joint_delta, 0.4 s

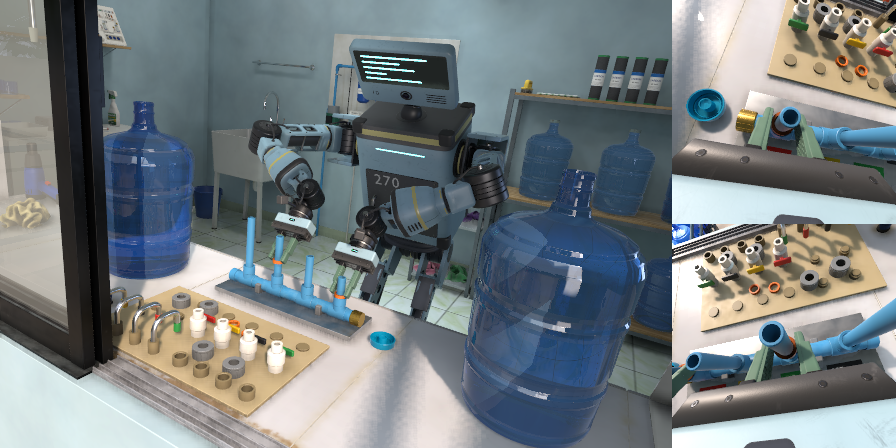R joints 116 29 -113 102 41 -62 94, 614 -129 132, 68 0 -74, -1 -100 -1, 30. L joints 114 18 -116 94 40 -62 100, 614 71 94, 67 0 -75, 1 -100 2, 30. Torso joints 428. Base. Camera 1607 571 608, -84 -45 -29, -50 86 10

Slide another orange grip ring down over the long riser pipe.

R472489483479464517523471 L502500501501501499499471 T499 B500500500
